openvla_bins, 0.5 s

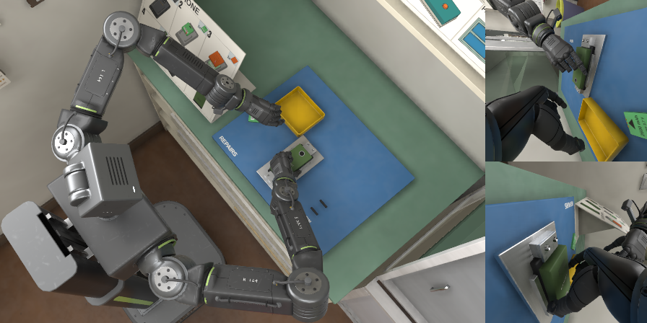R 144 4 1466, 57 -21 80, -62 -74 25, 42, tips 13 2 105, 13 77 106, 5 37 62, -8 34 56, -18 33 50. L 93 -146 1435, 57 -20 80, -62 -75 25, 41, tips 13 -3 105, 13 -76 105, 5 -37 62, -8 -34 56, -18 -33 50. Base. Camera 1448, -2 -31 -95

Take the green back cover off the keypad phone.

128 128 129 128 128 128 59 130 165 118 131 93 119 128 128 126 128 128 127 129 129 126 128 128 128 128 128 128 128 128 128 128 128 128 128 128 128 128 128 128 128 128 128 128 128 128 128
